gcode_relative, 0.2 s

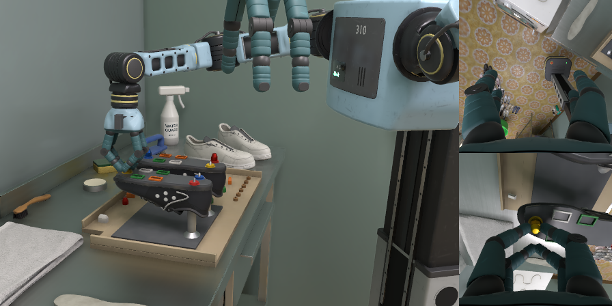R 563 -183 1076, 3 8 -100, -96 30 0, 11, tips 19 -13 130, 19 14 131, -19 5 128, -19 -6 128. L 430 389 1361, 0 0 -100, 0 -100 0, 112, tips 19 66 131, 19 -66 131, -19 -66 131, -19 66 131. Base. Camera 574 853 1413, -23 -93 -28, -97 23 3

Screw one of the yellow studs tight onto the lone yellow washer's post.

T1 G91 G1 X5.2 Y-5.1 Z0.1 A0.4 B0.2 C-22.1 S0.4
T1 M100 (middle) 0.0 1.1 0.1
